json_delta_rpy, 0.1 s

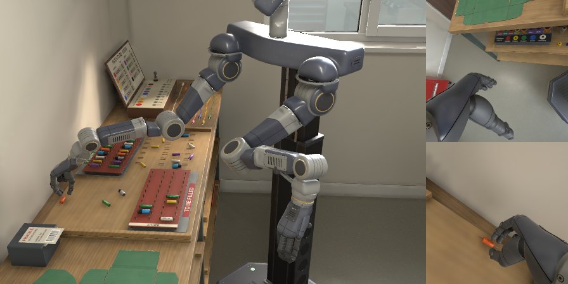R 679 -423 51, 0 0 -100, 71 -71 0, 17, tips 15 31 124, 23 63 125, 6 63 125, -10 40 66, -21 39 59. L 342 380 134, -42 0 -91, -91 0 42, 96, tips 15 12 123, 21 -106 124, 4 -106 125, -13 -107 122, -28 -104 102. Base. Camera 1194 1031 965, -58 -68 -44, -76 65 -1

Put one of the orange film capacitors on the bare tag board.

{"right": {"position": {"x": 3.2, "y": -0.1, "z": -0.9}, "rotation": {"roll": 0.0, "pitch": 0.0, "yaw": 0.5}, "grip": 0.22}}
